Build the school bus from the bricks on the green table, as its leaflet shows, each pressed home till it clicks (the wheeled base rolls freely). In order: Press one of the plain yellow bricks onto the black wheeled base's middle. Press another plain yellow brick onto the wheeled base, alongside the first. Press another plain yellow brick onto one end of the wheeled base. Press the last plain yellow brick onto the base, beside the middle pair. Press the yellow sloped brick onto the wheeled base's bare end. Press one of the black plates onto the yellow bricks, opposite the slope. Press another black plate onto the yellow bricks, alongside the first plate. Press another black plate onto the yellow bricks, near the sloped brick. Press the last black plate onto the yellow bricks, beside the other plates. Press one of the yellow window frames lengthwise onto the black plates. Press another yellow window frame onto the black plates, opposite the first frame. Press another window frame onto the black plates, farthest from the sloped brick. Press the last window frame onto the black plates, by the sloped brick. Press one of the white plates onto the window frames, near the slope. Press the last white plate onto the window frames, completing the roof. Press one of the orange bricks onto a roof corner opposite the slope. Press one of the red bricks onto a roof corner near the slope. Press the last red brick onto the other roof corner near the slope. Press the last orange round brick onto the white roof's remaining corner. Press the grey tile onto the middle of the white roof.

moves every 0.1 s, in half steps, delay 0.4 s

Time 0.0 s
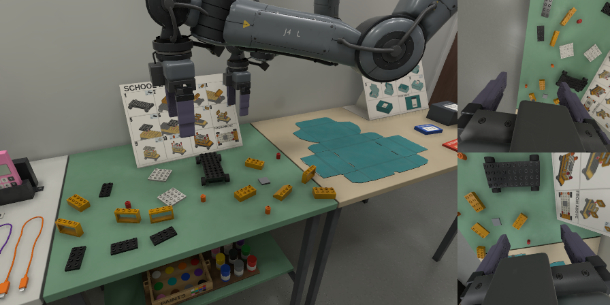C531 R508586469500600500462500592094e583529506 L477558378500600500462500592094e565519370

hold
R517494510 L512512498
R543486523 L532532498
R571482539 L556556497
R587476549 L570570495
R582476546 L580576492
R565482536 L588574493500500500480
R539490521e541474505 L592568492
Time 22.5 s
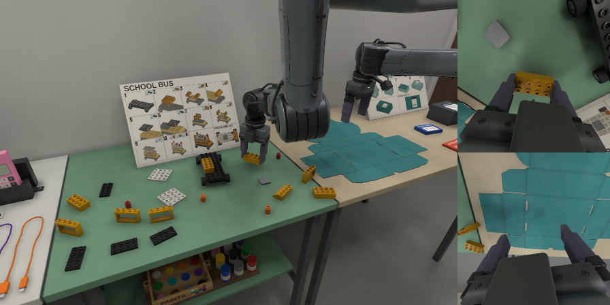C531 R612597477500600500580500560094e662535412 L521628457500600500415500553062e536551375

L426494472500552500500
L454510481500528500500
L480510493
L496504499
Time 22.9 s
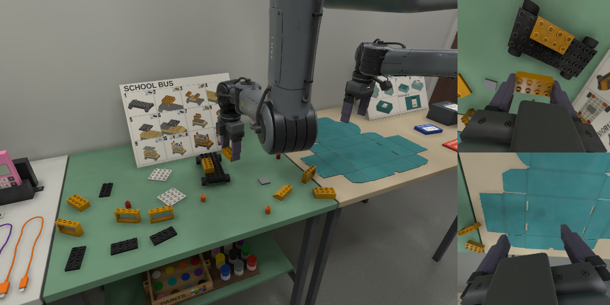C531 R611597477500600500580500560094e662535412 L499619449500600500458500591062e528552365

hold
hold
L502506501
L504514501
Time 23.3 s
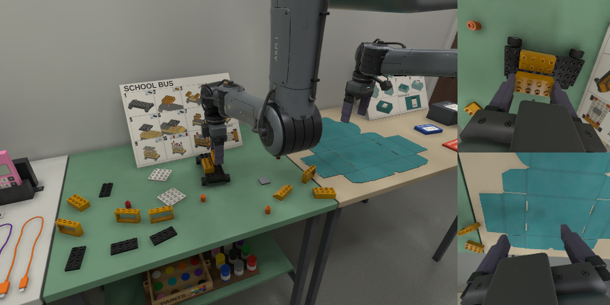C531 R612597477500600500580500560094e662535412 L491620445500600500476500597062e529552364

L502518501
L500518500
L498516501
L498512501
L500508500
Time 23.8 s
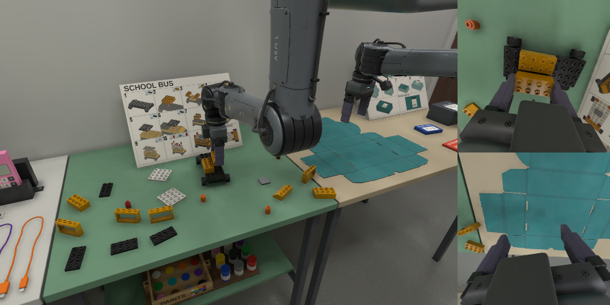C531 R612597477500600500580500560094e662535412 L491621445500600500476500597062e529552365

L500506500
L500504500
L500502500
L500502500
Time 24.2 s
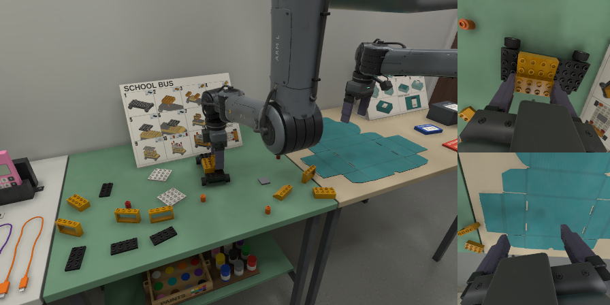C531 R612597477500600500580500560094e662535412 L491625445500600500476500597062e529552366

L500502500
L500502500
hold
hold
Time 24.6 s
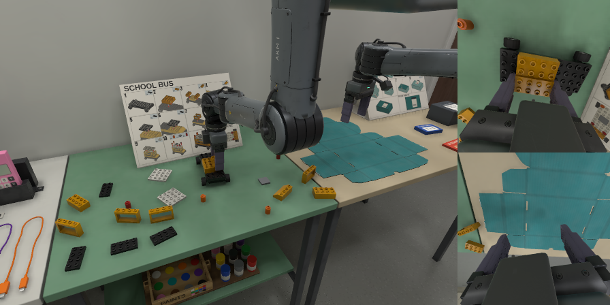C531 R612597477500600500580500560094e662535412 L491626445500600500476500597062e530552366

L500510500
L500516500
L501522496
L502528491
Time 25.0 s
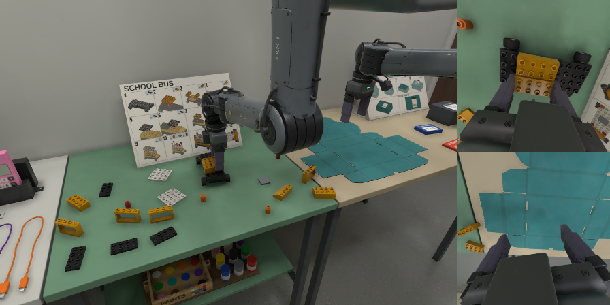C531 R612597477500600500580500560094e662535412 L491626445500600500476500597062e530552366

R501500498
hold
L503512489
L503502489
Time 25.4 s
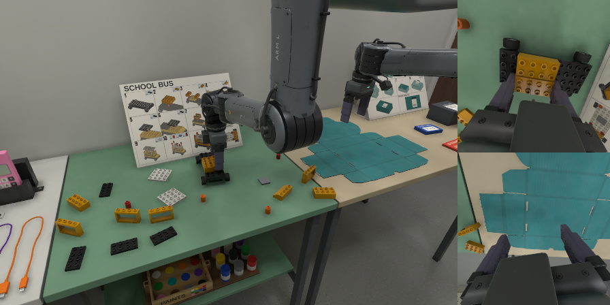C531 R611597477500600500580500560094e662535411 L490627446500600501475499597062e530552367

L502500493
hold
hold
L500508500
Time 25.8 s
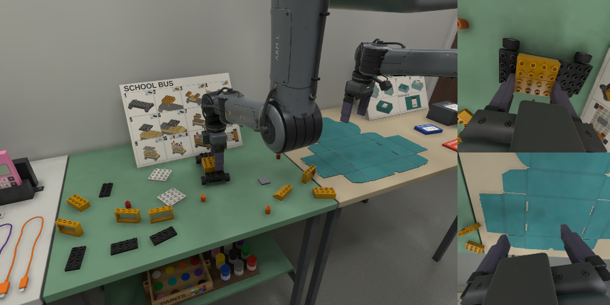C531 R611598477500600500580500560094e662535412 L491627446500600501475499597062e530552367

L500516500
L501520498
L502524491
L503528489
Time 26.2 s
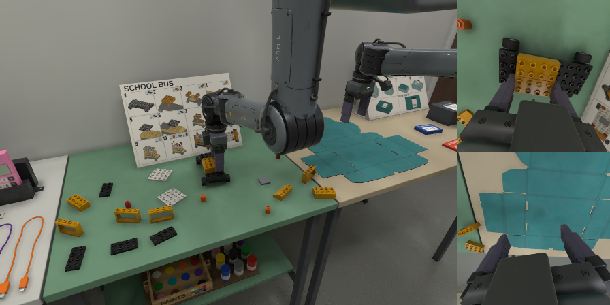C531 R612597477500600500580500560094e662535412 L491627445500600501476499597062e530552366

L503530489
L503532489
L503534487
hold
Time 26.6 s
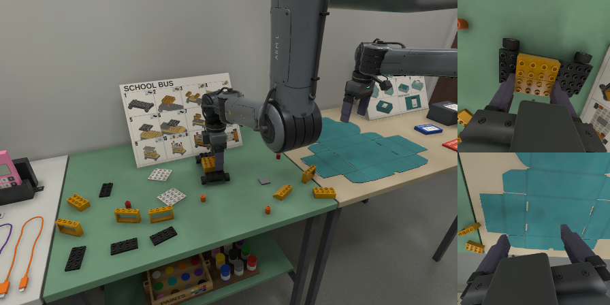C531 R611597477500600500580500560094e662535411 L490627447500600501476499597062e530552367

L504534484
L504534484499500496500
L504534484500500492500
hold
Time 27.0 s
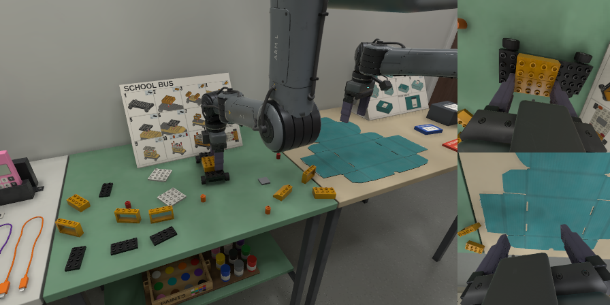C531 R611597477500600500580500560094e662535411 L490627447500600501476499597062e529552368

hold
L504532484497500505500
L504532484495500512500
L504532484495500512500
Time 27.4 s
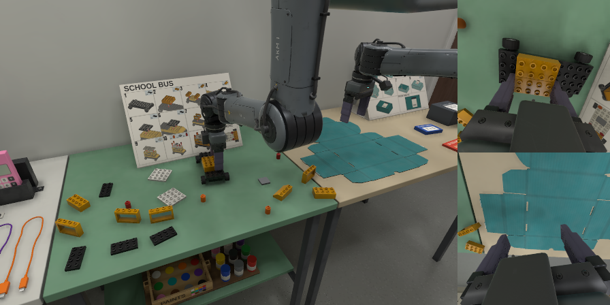C531 R611597477500600500580500560094e662535411 L490627447502600501476499597062e531552369

L504532484
L503532487496500499500
L505532486495500495500
L504532484499500496500
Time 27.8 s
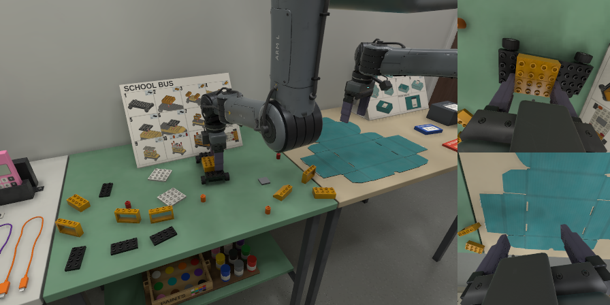C531 R611597477500600500580500560094e662535412 L490627447499600501475499597062e529552368

L506530482503500497500
L504522484
L503514489499500498500
L502506493
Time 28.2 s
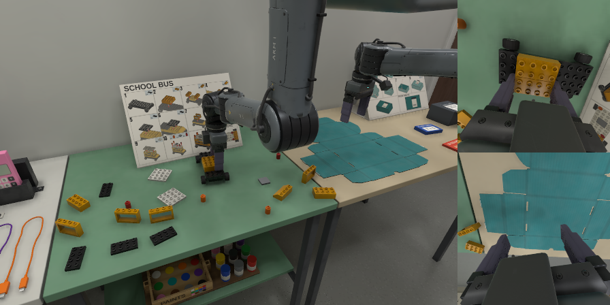C531 R611597477500600500580500560094e662535412 L490627447499600500475500597062e528552368

L502498493
L501496496
hold
hold
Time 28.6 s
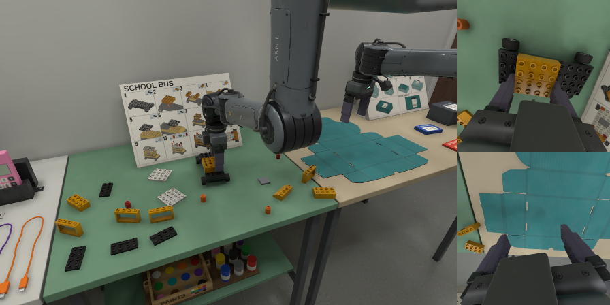C531 R612597477500600500580500560094e662535412 L491627446500600500476500597062e529552367

hold
hold
L500500500500500500510
L501500502500500500509
